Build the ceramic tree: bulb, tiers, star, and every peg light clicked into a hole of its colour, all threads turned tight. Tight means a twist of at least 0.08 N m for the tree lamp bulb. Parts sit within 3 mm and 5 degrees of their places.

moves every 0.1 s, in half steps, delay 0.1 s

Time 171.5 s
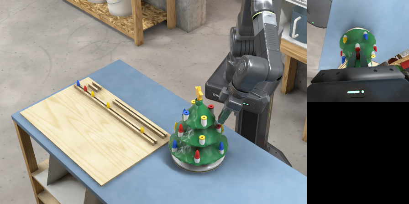C539 R545782574464593507481500402012e581681648

R497498503
R499498504
hold
hold
R499508502
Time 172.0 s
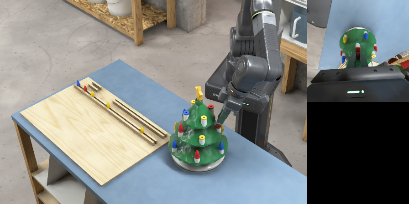C539 R544782574464593507481500402012e581681648

R499516504
R497516503
R499512502
R499510502
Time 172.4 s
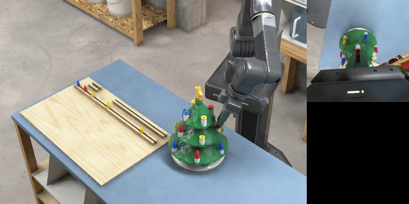C539 R544785574464593507481500402012e581682646

R497508503
R493508504
R490510506
R488514505
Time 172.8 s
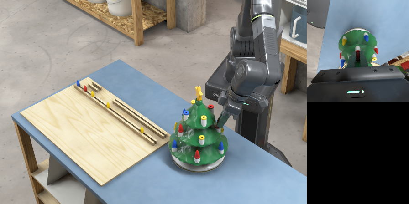C539 R544786574465593506482500402012e581682646

R486516506
hold
hold
R497504503
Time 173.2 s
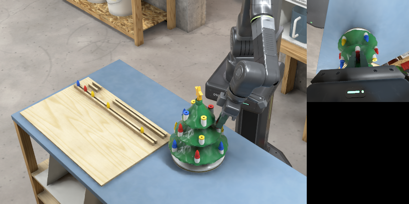C539 R543787574465593506482500402012e580682645

R499500502502502501514
R499498502
R499498504500500500500
hold
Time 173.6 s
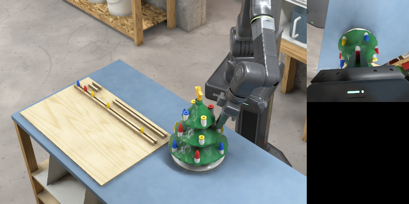C539 R543787574465593507481500402020e581683645

hold
hold
R502496501
R510484501
R518470501
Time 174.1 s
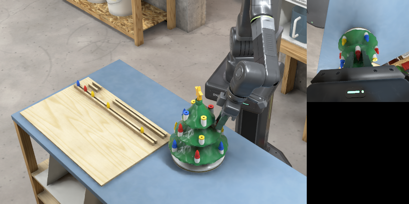C539 R543787574465593507481500402026e581682646

R523450506
R523436515500504500500
R502434538498508499500
R477442562499510498500
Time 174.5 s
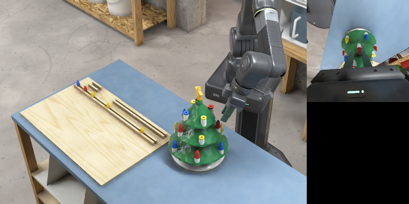C539 R548775576465593507479500402026e582678655

R453456578501514496500
R440468583501514498500
R431480583499514498500
R428488582499514498500
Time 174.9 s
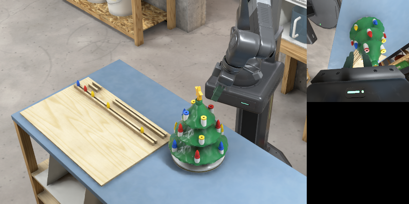C539 R537767593467594510470500405026e579674669

R426494579501514498500
R423500574501514498500
R420508571499514498500
R419512569499514498500
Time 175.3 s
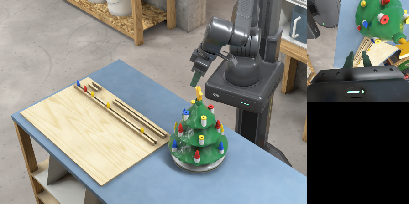C539 R520766610471595513460500409026e576673677

R416520562499514498500
R413528553501514498500
R411536546501514498500
R411542538499512498500
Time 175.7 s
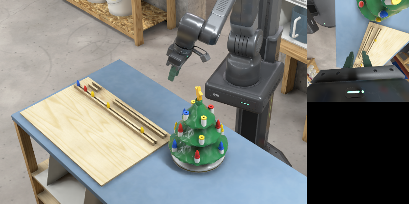C539 R501771623475596515450500413026e570674674

R411548529499512498500
R411552523498512499500
R409554521496512499500
R410554519497512497500
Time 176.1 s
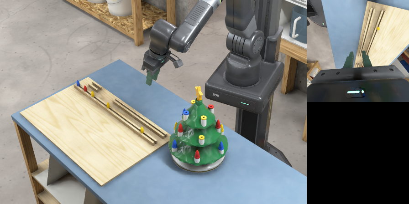C539 R479783630480597515441500419026e556678666

R408552518499512498500
R409548521499512498500
R411548523497512497500
R412550525496512499500
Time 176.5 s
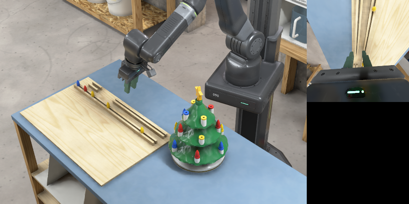C539 R461793634484597515434501424026e537687659

R423554524496512499500
R438556522498510499500
R462548517
R485536510
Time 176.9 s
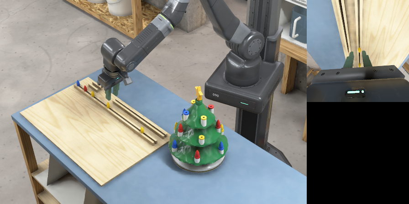C539 R445806639487598515429501430026e523696656

R497518503
R502504501
hold
hold
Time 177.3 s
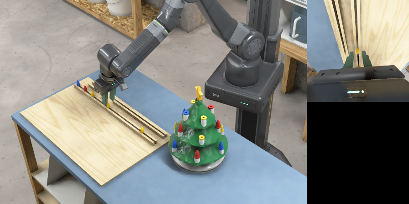C539 R444810639486598515429500430026e522697656

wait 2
R504498499
hold
R504496499
hold
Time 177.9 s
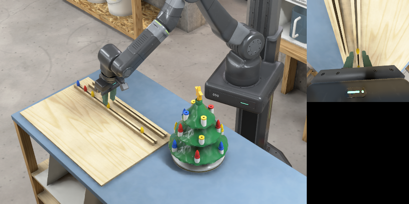C539 R444809639486598515429500430026e522697655

hold
R501514504
R498530506498500499500
R498536506
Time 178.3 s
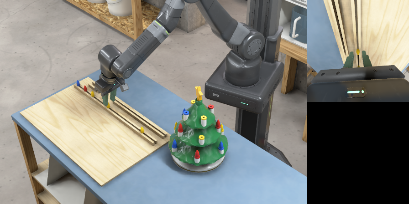C539 R444813640486598514429500430026e521699655

R498532506
R501518504
hold
hold
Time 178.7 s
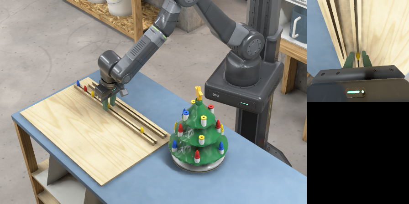C539 R443817640486598514429500430026e518701654

R502498501500500500474
hold
hold
hold
hold
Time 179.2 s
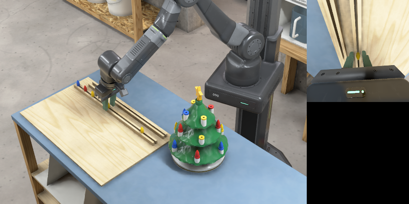C539 R443817640486598514429500430013e518701654

hold
R502496501
R502484501
R504470499
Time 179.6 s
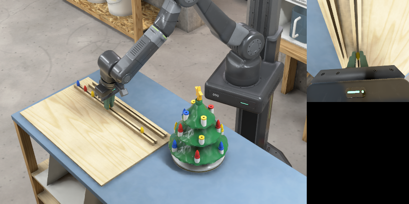C539 R443816640486598514429500430012e519700655

R508468494500502500500
R513472485500504500500
R526470466501508502500
R542462447501510502500
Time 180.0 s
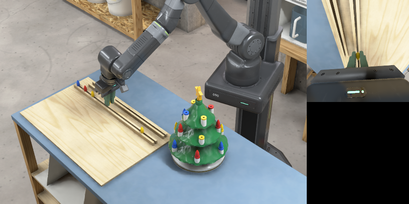C539 R446810636486598515426500432012e523697654

R552456433502512501500
R556452426502516501500
R559452423502516501500
R561454421502516501500
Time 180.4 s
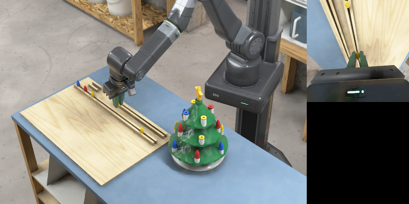C539 R458800620487598518419500441012e533694649

R561456421501516502500
R561456423501516502500
R561454423500516500500
R563456424500514500500
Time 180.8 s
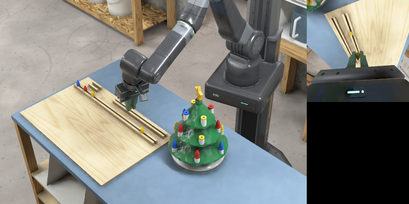C539 R471790603488597520413500451012e541692643

R563458424502514501500
R564458424502516501500
R564460424502516501500
R566462425502514501500
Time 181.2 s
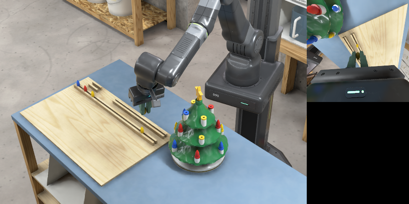C539 R485781585490597523408500462012e548693637

R568464426504514501500
R570466426504514501500
R574468429502514501500
R577472432502514501500
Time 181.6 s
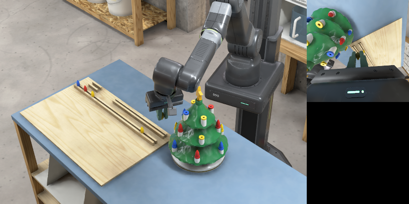C539 R500773568492596527404500472012e555697628

R580478435504514499500
R584488442504514499500
R586508459506514502500
R583526479508512502500
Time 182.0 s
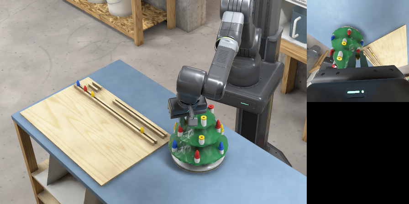C539 R519772556494595531402500483012e562702620

R563538503506510500500
R540544519504506499500
R520536526
R504524524
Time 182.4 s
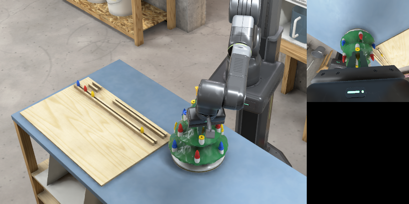C539 R529780558496593536401500487012e566701620

R498510514500500500500
R498502506
hold
hold
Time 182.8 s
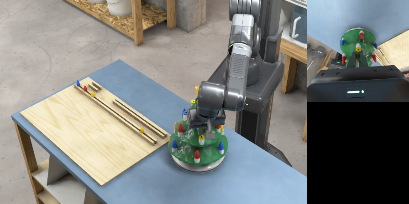C539 R529782559496593536401500487012e566701620

hold
hold
R499498504
R496498505
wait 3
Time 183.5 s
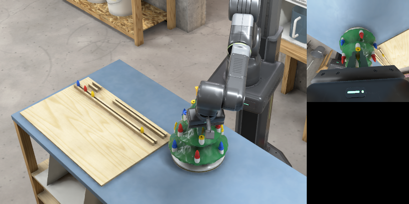C539 R528782560496593536401500487012e566701621

R499508504
R499518504
R499518504
R499512502
R499508504
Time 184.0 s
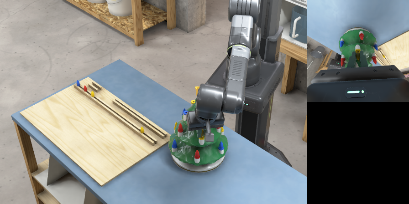C539 R528785560496593536401500487012e565701620

R498508506
R500508508
R499512510
R499516512
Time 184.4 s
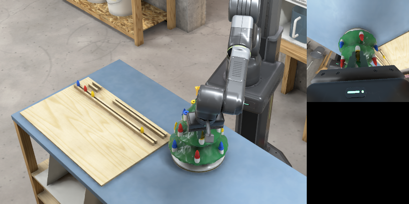C539 R528786560495593535401500487012e565701620

R498518514
hold
hold
hold
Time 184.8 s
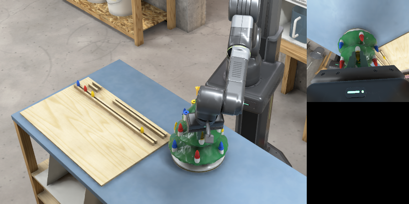C539 R528788561495594535401500487012e565701620

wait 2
R500504506
R501500504502500501514
R501498502
hold
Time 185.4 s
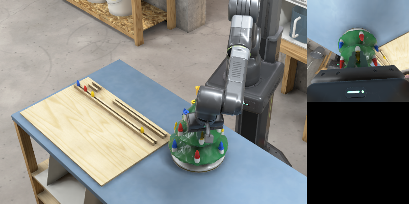C539 R528788561495593535401500487012e565701620

hold
hold
hold
R499496502
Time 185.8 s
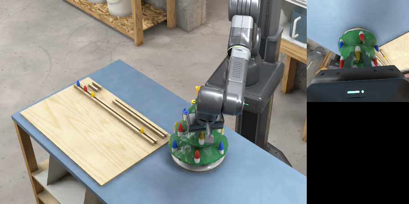C539 R528787561495593536401500487026e565701620

R500486494
R500472485
R493460481500502500500
R477452485500504500500
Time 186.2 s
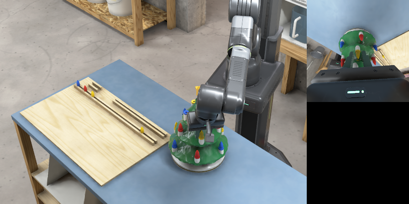C539 R528782558495593536401500488026e565702619

R450452501498506499500
R427460517496510499500
R415480537496512499500
R415502553498512499500
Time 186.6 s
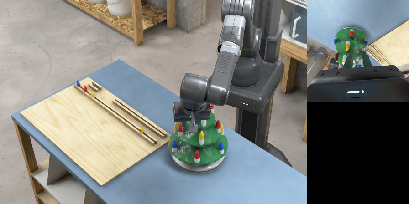C539 R513774561498594534400500495026e558702621

R421518561498514501500
R424530564498514501500
R427538567498512501500
R432542566498510499500
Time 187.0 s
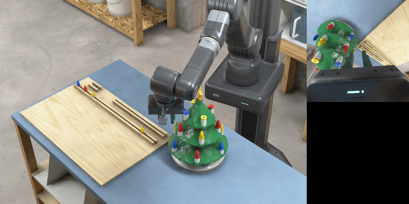C539 R496781574502595532400500505026e549700627

R438546566498510499500
R442554567498512501500
R446560566498510501500
R451564563498508501500
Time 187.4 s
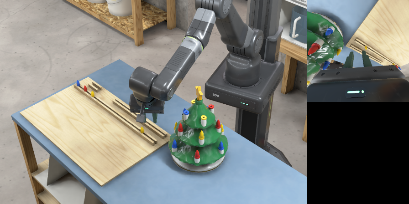C539 R482793589504595530401500513026e540701631

R462568556498508501500
R474566549
R488554534499502502500
R499536518
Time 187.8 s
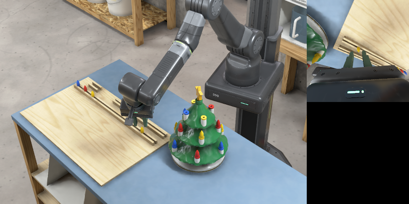C539 R476807599505596529401500517026e534703633

R502518507
hold
hold
hold
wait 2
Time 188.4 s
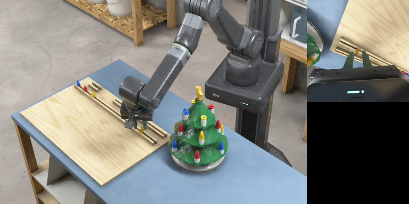C539 R476810600505596529401500517026e533704632

R504498499
hold
hold
hold
R502512507
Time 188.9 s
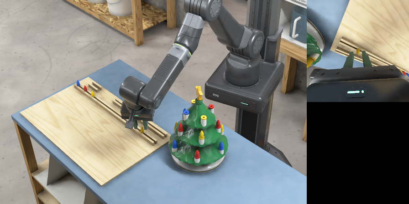C539 R476810600505596529401500517026e534704632

R503528511
R503534511
R504530509
R504518507
